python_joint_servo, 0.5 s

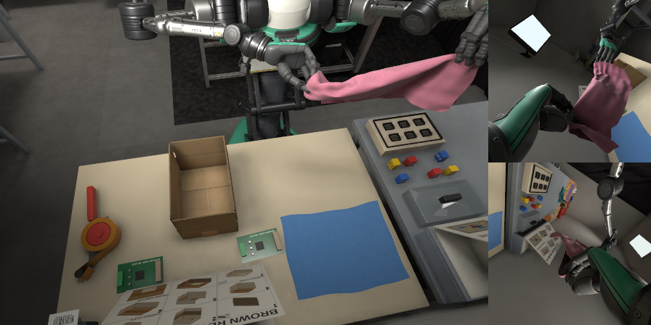R joints 131 67 -103 126 82 -18 -54, 518 -76 1244, 96 20 -18, -21 98 0, 0, tips 15 49 121, 25 54 124, 5 54 125, -12 50 122, -28 52 110. L joints 113 25 -33 37 98 -98 -65, 599 197 1362, 39 -37 -84, -1 92 -40, 0, tips 16 -50 120, 19 -61 126, 3 -54 124, -13 -51 122, -27 -53 109. Torso joints 248. Base. Camera 964 -307 1711, -50 9 -86, 17 99 0
right.servo_j([2.289, 1.177, -1.794, 2.199, 1.429, -0.321, -0.936])
right.gripper.move(0.000)
right.move_thumb(0.015, 0.049, 0.121)
right.move_index(0.025, 0.054, 0.124)
right.move_middle(0.005, 0.054, 0.125)
right.move_ring(-0.012, 0.050, 0.122)
right.move_little(-0.028, 0.052, 0.110)
left.servo_j([1.976, 0.444, -0.569, 0.652, 1.715, -1.712, -1.126])
left.gripper.move(0.000)
left.move_thumb(0.016, -0.050, 0.120)
left.move_index(0.019, -0.061, 0.126)
left.move_middle(0.003, -0.054, 0.124)
left.move_ring(-0.013, -0.051, 0.122)
left.move_little(-0.027, -0.053, 0.109)
torso.move(0.248)
base.move(0.000, 0.000, 0.000)

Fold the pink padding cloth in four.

right.servo_j([2.378, 1.120, -1.723, 2.090, 1.757, -0.595, -0.982])
right.move_thumb(0.020, 0.076, 0.104)
right.move_index(0.019, 0.036, 0.115)
right.move_middle(0.005, 0.046, 0.120)
left.servo_j([1.703, 0.593, -0.533, 0.988, 1.859, -1.558, -0.960])
left.move_thumb(0.020, -0.076, 0.104)
left.move_index(0.020, -0.036, 0.115)
left.move_middle(0.005, -0.047, 0.120)
torso.move(0.247)
